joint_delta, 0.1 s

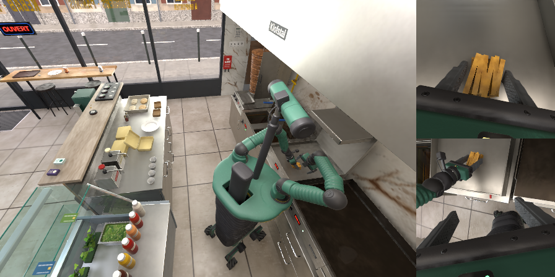R joints 106 49 127 141 -42 52 -127, 362 -158 388, 35 26 -90, -9 -95 -31, 110. L joints -10 65 10 91 141 15 12, 624 -52 80, 49 -42 -76, -64 -77 1, 70. Torso joints 824. Base. Camera -683 -384 1435, 42 58 -69, 81 -59 0

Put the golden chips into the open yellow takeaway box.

L501500503497498493502495
